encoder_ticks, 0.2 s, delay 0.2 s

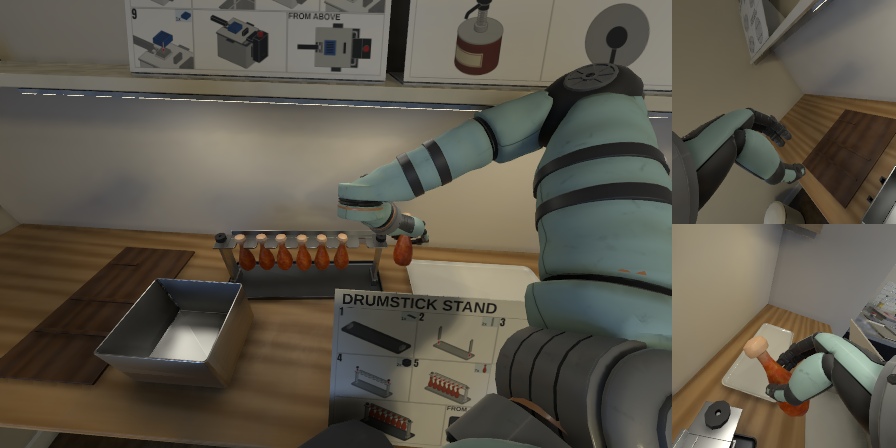R joints 121 72 -125 126 -135 129 -22, 368 -368 1120, 34 -34 -88, -64 -77 5, 22, tips 12 21 104, 19 53 105, 5 58 105. L joints 127 82 -96 121 -143 113 -111, 462 274 1287, 25 3 -97, -71 -68 -20, 36, tips 13 -15 104, 20 -64 105, 5 -64 105. Torso joints 325. Base. Head -27 36. Camera 97 -40 1468, 69 -37 -62, -45 -89 2
3429,2871,630,3485,507,3520,1792,22,12,21,104,19,53,105,5,58,105,3488,2976,956,3429,427,3339,786,36,13,-15,104,20,-64,105,5,-64,105,325,0,0,2048,1742,2457

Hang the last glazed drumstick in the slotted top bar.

3416,2664,641,3441,481,3640,1958,8,14,38,99,18,44,102,5,51,102,3487,2976,957,3428,427,3338,787,36,13,-15,104,20,-64,105,5,-63,105,325,0,0,2048,1742,2457
